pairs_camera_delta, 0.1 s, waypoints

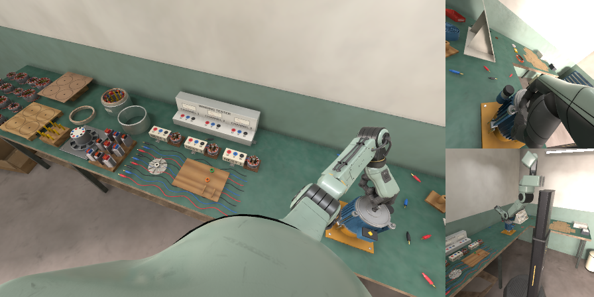R 574 183 778, 1 61 79, 46 70 -55, 6, tips 22 38 128, 24 74 130, 8 52 89, -13 48 79. Base. Head 19 54. Camera 923, 0 -58 -81

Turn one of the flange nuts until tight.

position x=+3 y=-2 z=+0 rotation rx=+0.0 ry=-7.6 rz=-10.6 grip=+1 thumb thumb_x=-1 thumb_y=+1 thumb_z=+0 index index_x=+0 index_y=+0 index_z=+0 middle middle_x=+0 middle_y=+1 middle_z=+0 ring ring_x=+0 ring_y=+0 ring_z=+0 | base forward=+0 left=+0 turn_left=+0.0 | head pan=-0.2 tilt=+0.0
